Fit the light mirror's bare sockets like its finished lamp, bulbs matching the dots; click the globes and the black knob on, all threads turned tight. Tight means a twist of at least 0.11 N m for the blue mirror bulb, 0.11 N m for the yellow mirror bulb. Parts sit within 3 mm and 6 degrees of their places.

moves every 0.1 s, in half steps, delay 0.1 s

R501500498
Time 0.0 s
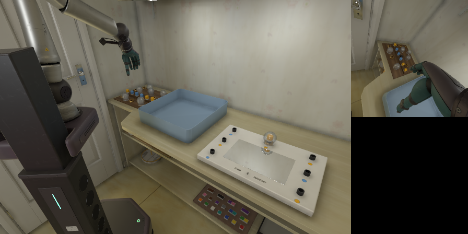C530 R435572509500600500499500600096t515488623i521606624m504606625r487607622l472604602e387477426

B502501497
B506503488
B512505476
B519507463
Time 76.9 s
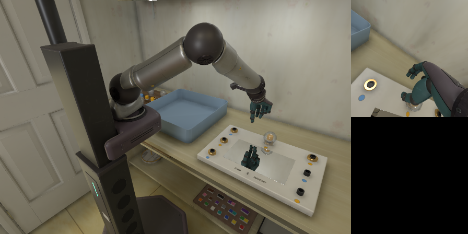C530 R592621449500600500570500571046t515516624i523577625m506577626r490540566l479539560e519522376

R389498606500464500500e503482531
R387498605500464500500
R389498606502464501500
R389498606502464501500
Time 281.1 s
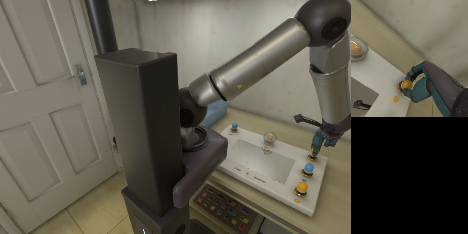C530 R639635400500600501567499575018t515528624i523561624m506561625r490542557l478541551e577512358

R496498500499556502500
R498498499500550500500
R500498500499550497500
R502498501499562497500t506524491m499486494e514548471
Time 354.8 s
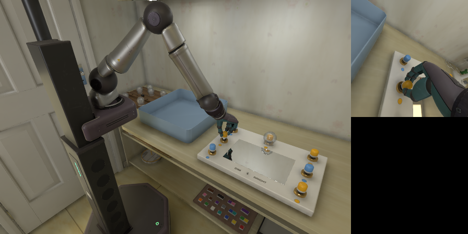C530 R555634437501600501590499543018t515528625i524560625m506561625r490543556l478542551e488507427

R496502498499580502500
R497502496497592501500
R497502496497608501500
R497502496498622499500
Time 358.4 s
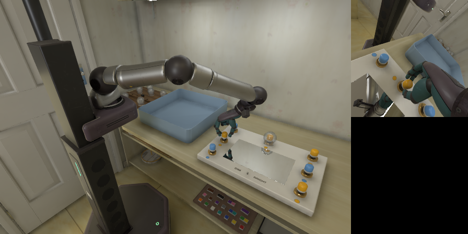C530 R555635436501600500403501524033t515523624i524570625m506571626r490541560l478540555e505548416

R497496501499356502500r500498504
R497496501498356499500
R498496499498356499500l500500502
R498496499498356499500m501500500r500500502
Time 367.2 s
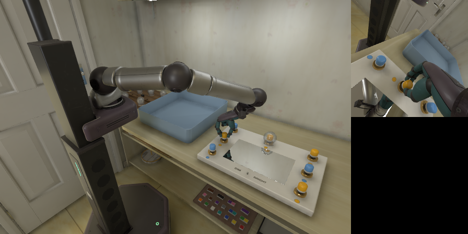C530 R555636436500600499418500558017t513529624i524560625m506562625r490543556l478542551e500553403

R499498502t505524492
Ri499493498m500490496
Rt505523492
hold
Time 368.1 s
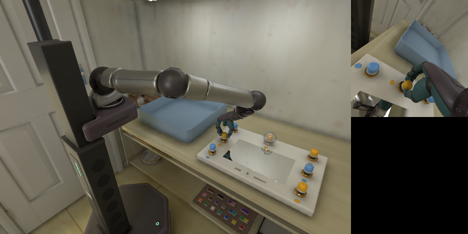C530 R555635436499600500429499571022t513526625i523562625m506564626r490543556l478542551e497555397

R503500499499422497500t502496500i500507500m500506500r500498504l500498503
R500500500499390497500t502499500r500497505l501498506
R499500502500370500500r500499506l500499504
R499498502500360500500r500499504l500500502
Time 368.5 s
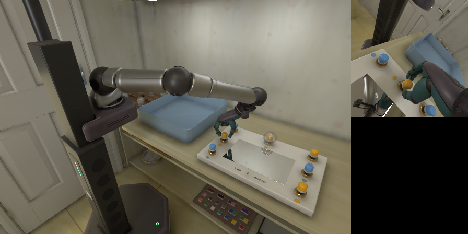C530 R555636436501600500404501526032t514523625i523570625m506570626r490540562l478540556e503556409

R499496502499358502500r500500504l500500502
R498496499498356499500r500500502
R498496499497356501500r500500502
R498496499498356499500l501500501
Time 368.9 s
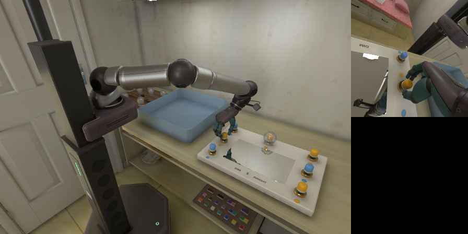C530 R555636436501600501409501459032t515523625i523570625m506570626r490540565l478540558e505552416

R498498499497356501500
R497498501499356502500l500500501e478436478
R497498501499356502500l500499501
R497498501500358500500
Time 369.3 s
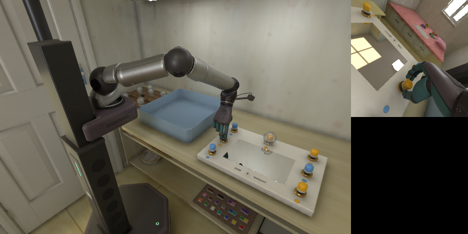C530 R555636436500600500465500406032t515523625i523570625m506570626r490540566l478540559e503542415

R497496501500358500500
R496498503500358500500e449438440
R495498504500356500500
R494498503500356500500
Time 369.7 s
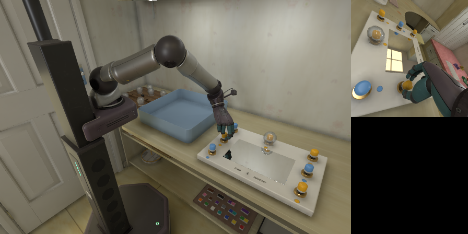C530 R556636436500600501542501409032t515523625i523570625m506570626r490540566l479539559e497531408

R495498502501356498500e429460422
R493498501501358498500
R493498501501358498500e432474433
R493498501501362498500
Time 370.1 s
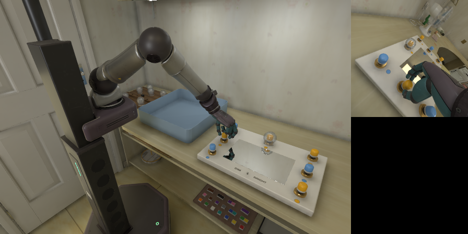C530 R555636436499600500594501466032t515523625i523570625m506570626r490540566l479539559e486524397

R496498500501372498500
R501496498502382496500
R505492498503382495500e531446606
R507488499503376495500e541478591
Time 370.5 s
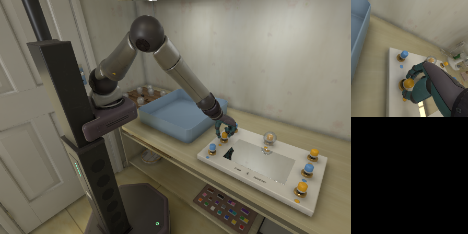C530 R554637437499600499593501536032t515523625i523570625m506570626r490540566l479539559e481516397

R499490497503366499500
R492496498501360503500
R490498497498358504500
R492500498498358504500
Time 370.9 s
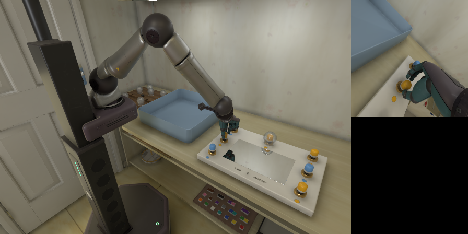C530 R556635437501600500536499593032t515523625i523570625m506570626r490540566l479539559e490518410

R493500496499358502500
R495500497499358502500
R496498498499358502500
R497498501499358502500
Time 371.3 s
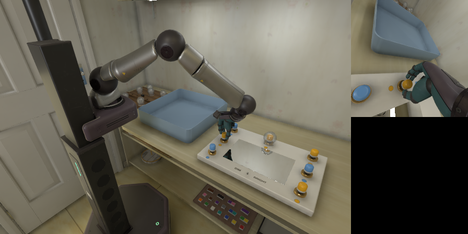C530 R555636436501600500459501591032t515523625i523570625m506570626r490540566l479539559e499531415

R499498502499358502500
R499498502501358503500
R499498502501376503500
R498498504501400503500
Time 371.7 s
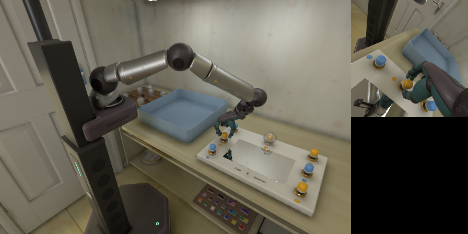C530 R555636436501600500407500537032t515523625i523570625m506570626r490540566l479539559e506541426

R498498504499422502500e509514530
R496500503499432502500e501522482
R498500504500440500500e498536446
R500498500501458498500e496532445
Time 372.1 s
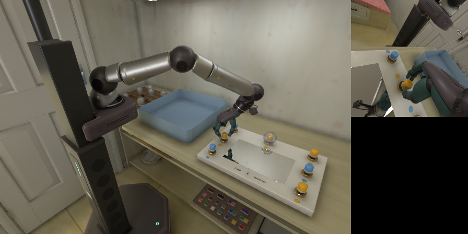C530 R555636436499600500400499501032t515523625i523570625m506570626r490540566l479539559e507543429

hold
hold
hold
hold
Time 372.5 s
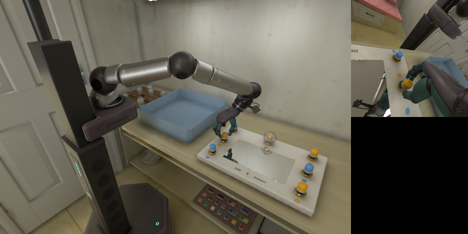C530 R555636436500600501401500487032t515523625i523570625m506570626r490540566l479539559e506546422

hold
R496498498t500506500i500495500m500495500
Ri500491500
R496498498500502500500t500506500i500496500m500494500
Rt500501500i500496500m500494500
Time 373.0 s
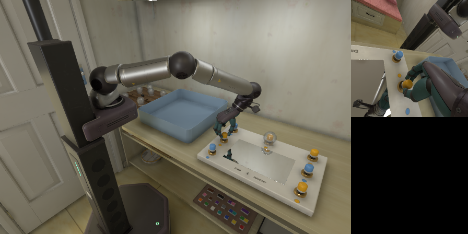C530 R555636436500600500401500487023t515527625i523564625m506566626r490540566l479539559e506546422

R496500500500504500500t501510497i500497499m500496498r500500499l500500499
R496500500500508500500t502520493i499492497m499493496r500500497l501500498
R497500501500526500500t503528490i498489496m499490495l501501497
R496498500500550500500r500500497
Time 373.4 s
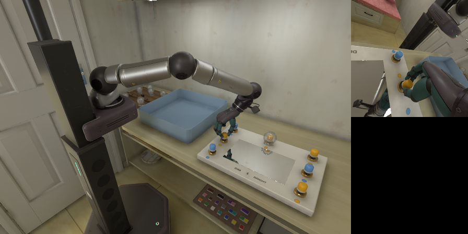C530 R555636436500600500401500490018t514529624i524562625m506563625r490540564l479539558e506547422

R495498502500584500500i498489497m500489496r500500497l501500497
R495498502500612500500r500500497l500500498
R495498502502630501500r500500497l500500498e467492411
R496498503502640501500r500500497l500500498
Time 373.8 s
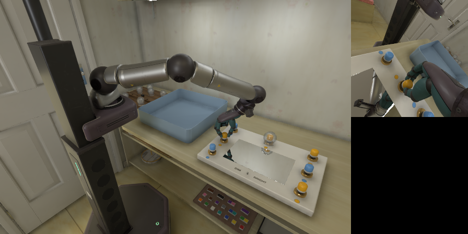C530 R555636436501600500406501535018t514530624i523562625m506563625r490540560l479540555e505547416

R496498503502644501500
R498498504502646501500i499489496m499489495r500501498l500501498
R498498504502646501500
R498498504502646501500t504523492i499491497m500490496
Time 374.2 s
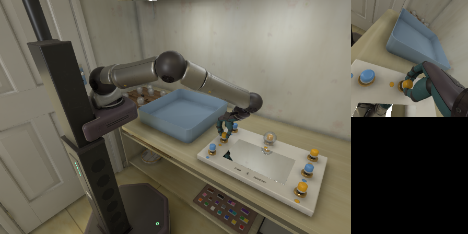C530 R555636436500600499458501591018t514530624i524561625m506563625r491540558l479540552e496542401

R499498502503644499500t503519494i498494498m500493497r499501499l500501499
R499498502503644499500t503520493i498493497
R499498502501644498500t504523492i498491497m500491496r499501499l500501499
R500498500501644498500t504526491i498490497m500490496r500502499
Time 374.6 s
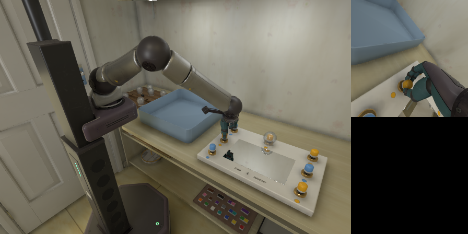C530 R555636437499600500535500594018t514529624i523562625m506563625r490541557l478541551e485529392

R500498500500644500500t504527490
R500498500500644500500i498490496
R500498500498644499500
R500498500498642499500e537436669
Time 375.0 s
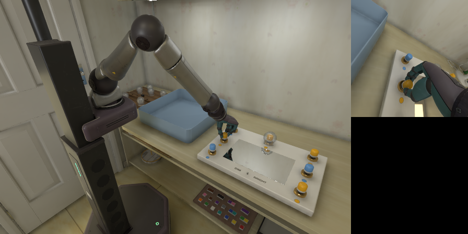C530 R555636437498600501595501532018t514529624i523561624m506563625r490543556l478542551e483513404

R501498498496636498500
R501498498496628498500e532472673
R502496496496628498500e529494637
R502496496496632498500
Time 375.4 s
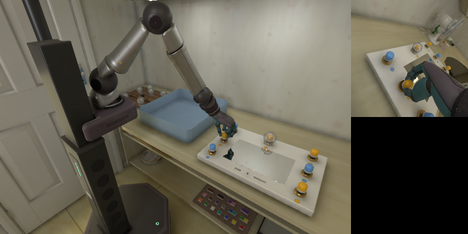C530 R555636437500600502592500460018t514529624i523561624m506563625r490543556l478542551e489507430

R500498496497638501500e535536556
R499498497498640504500
R496498498500642504500
R496498498501644503500
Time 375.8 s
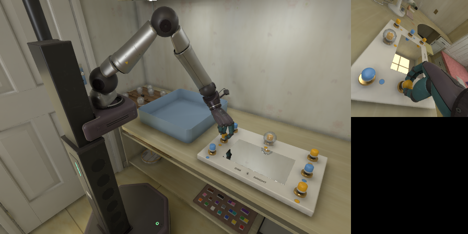C530 R555636436501600500547500412018t514529624i523561624m506562625r490543556l478542551e493511437

R496498498501644503500
R496498500499644502500
R496498500501638503500
R496498500501630503500
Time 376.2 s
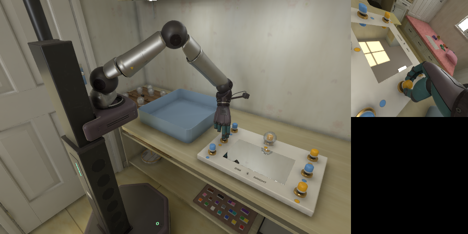C530 R555636436501600500470500404018t512529624i523561624m507562625r490543556l478542551e500522439

R496498500501620503500t508528490i499491497
R495498502502612501500e526574462
R497498501500600500500t512527490e518570446
R498498499500588500500
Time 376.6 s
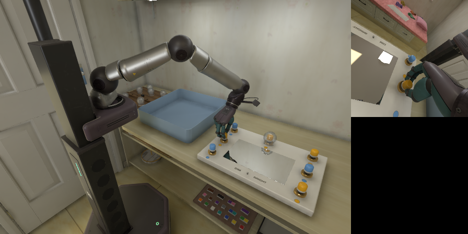C530 R555636436500600500418500443016t508530624i524560624m507562624r490543556l478542551e505534436

R499498497500566500500t514525491m499493497e507546454
R500498496500540500500
R501498494501520498500t516523492m499496498
Rt517522492m500498499
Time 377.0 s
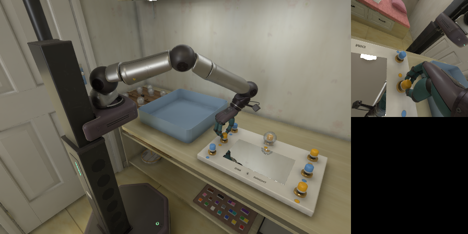C530 R554636437499600500404499473014t508531623i524561624m506559623r490543556l478542551e506542429

hold
Rt518522493
Rt515521493
Rt509510498i499496499m500499500
Rt499500500i500501500m500501500
Rt500498500i500502500m500502500
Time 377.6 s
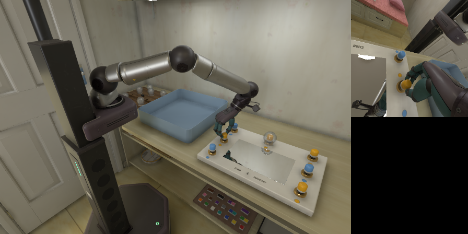C530 R554636437499600501403499475015t507530623i524561625m506559623r490543556l478542551e506542428

R503498495t501496500i500504500m500505500
R504498497499476497500t505489500i500512501m500513501r500498502l500499502
R503498499501438498500t508476500i500523501m500524502r500499504l500499503
R501498503501404498500t507479500m500521501r500497504l501498506
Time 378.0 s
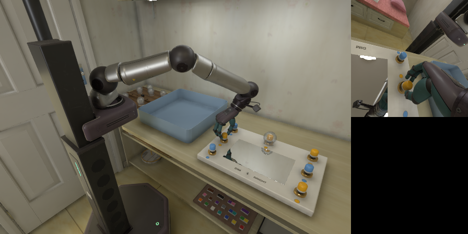C530 R555636436500600500405500470034t509521624i524570625m506569624r490542557l478541552e506542428

R499496502500384500500t504489500r500499506l500499504
R499496502498376499500t502499500i499504500m500505500r500500504l500500503
R497496501498374499500r500500504l500500502
R499482502500398500500
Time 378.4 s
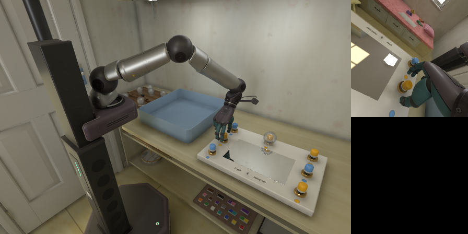C530 R555636436500600500440500420066t515505624i524587626m506587625r490541563l478540557e504534431

R496460503500436500500r500500502l501500501
R489442517500462500500l501500501
R473434540500470500500r500500501
R458440568500466500500l500499501
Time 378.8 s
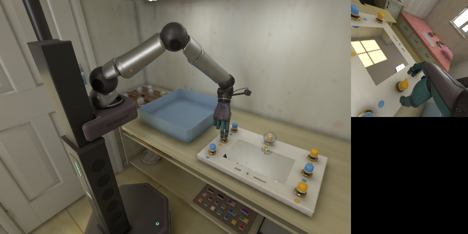C530 R554630437500600500474500403066t515506624i523587626m506587625r490540566l479540559e500523432

R444452590500458500500
R436468604500454500500
R432480606500450500500
R430488610500450500500
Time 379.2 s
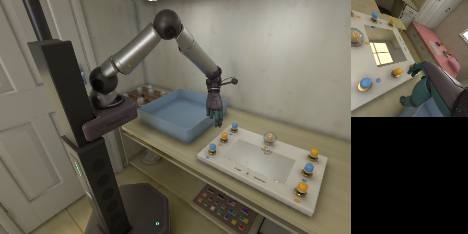C530 R546623451500600500497500400066t515506624i523587626m506587625r490540566l479539559e494513436

R430494610500448500500
R430496610500448500500
R432498611500448500500
R430498610500448500500
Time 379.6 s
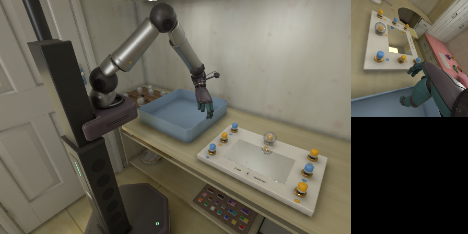C530 R534622471500600500529500404066t515506624i523587626m506587625r490540566l478539559e490507445

R431498613500448500500
R432498611500448500500
R430498610500450500500
R430498610500450500500
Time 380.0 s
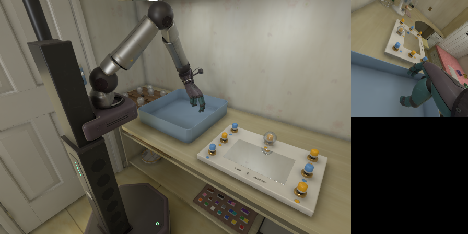C530 R525622487500600500552500415066t515506624i523587626m506587625r490540566l478539559e488506452

R430498610502448501500
R432500611502448501500
R432500611502448501500
R432500611500448500500
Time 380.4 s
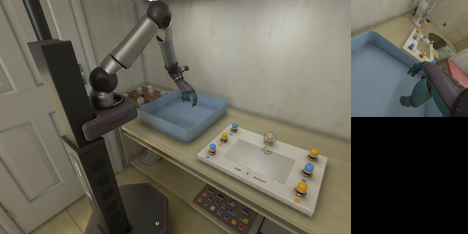C530 R513622507500600500576500435066t515506624i523587626m506587625r490540566l478539559e485506463

R430498610500448500500
R430498610501448498500
R432498611503448499500
R433498609502448501500
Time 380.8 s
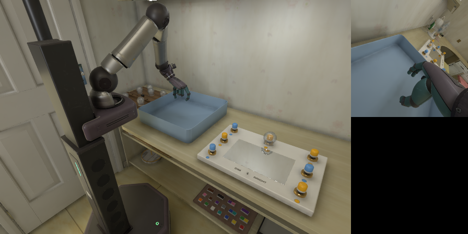C530 R504622523500600500590500456066t515506624i523587626m506587625r490540566l478539559e484507470

R433498609500448500500e490522552
R432498611500448500500
R430500610500450500500
R431498608502448501500
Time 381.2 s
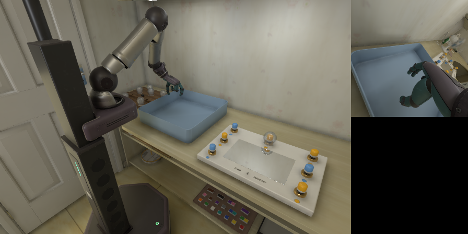C530 R493622541500600499599500484066t515506624i523587626m506587625r490540566l478539559e481510479

R433498609502448501500
R433498609503448499500
R433498609503448499500
R433498609503448499500
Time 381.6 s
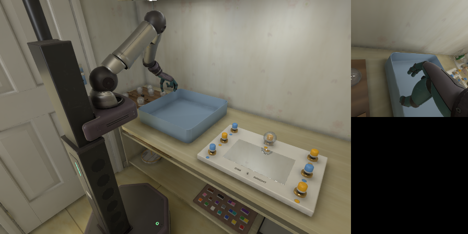C530 R482622559500600500599500512066t515506624i523587626m506587625r490540566l478539559e479513487

R433498609500448500500
R431498608500448500500
R433498609500448500500
R433498609502448501500
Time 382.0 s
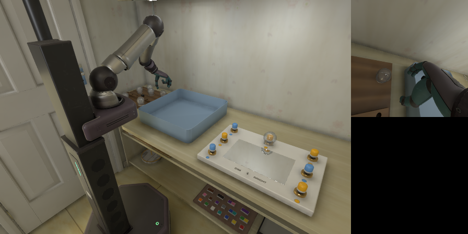C530 R470622579500600499590500543066t515506624i523587626m506587625r490540566l478539559e474519497

R433498609502450501500
R434498607503450499500e481548547
R434498607503448499500
R434498607503448499500
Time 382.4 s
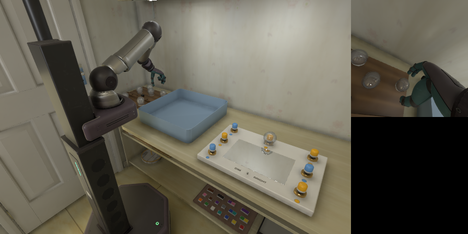C530 R460622597500600499574500567066t515506624i523587626m506587625r490540566l478539559e471526505

R433498609502448501500
R433500609502448501500
R436504608502448501500
R437510607503448499500
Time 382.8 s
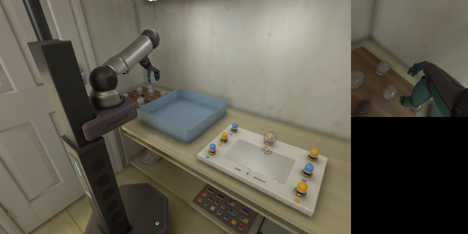C530 R449622615500600499552501585066t515506624i523587626m506587625r490540566l478539559e466536513

R437518607503450499500
R444528588502456501500
R461540563502468501500
R478538536502480501500
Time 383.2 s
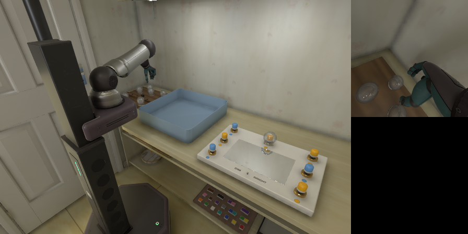C530 R440626630500600499529501596066t515506624i523587626m506587625r490540566l478539559e459550521

hold
hold
hold
hold
